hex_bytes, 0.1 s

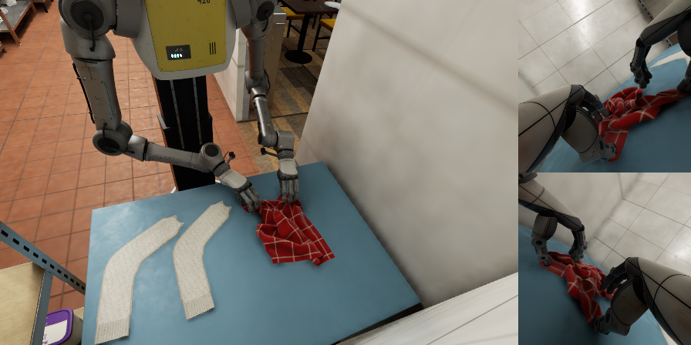R 40 769 520, 40 84 -37, 61 -54 -58, 50, tips 13 18 134, 25 83 135, 6 84 135, -11 84 131. L 174 769 562, 7 84 -54, -10 54 83, 48, tips 13 -19 134, 25 -84 136, 6 -84 135, -11 -85 131. Base. Camera 1642, 7 75 66, 100 -10 0

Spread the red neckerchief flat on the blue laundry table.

80080080080080080070F8008008008008008008008008008008008007958367DC7FF7E77D47F9800800800800800800800800800800800800800800800
